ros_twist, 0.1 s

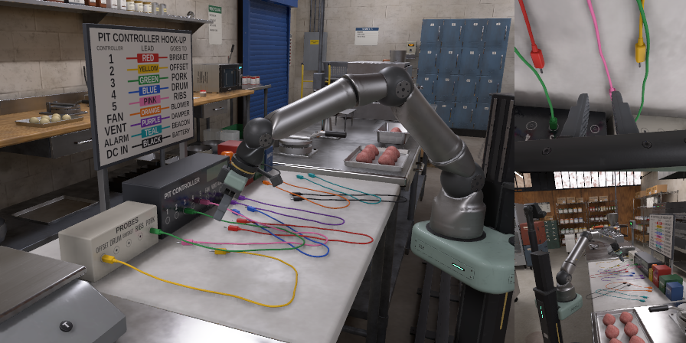R 741 -89 81, 37 -22 -90, 51 86 0, 27. Camera 1083 930 478, -38 -89 -26, -92 39 1

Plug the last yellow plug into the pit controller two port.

twist: {linear: {x: 0.028, y: 0.175, z: -0.051}, angular: {x: 0.00, y: -0.01, z: 0.26}}
gripper: {position: 0.027}
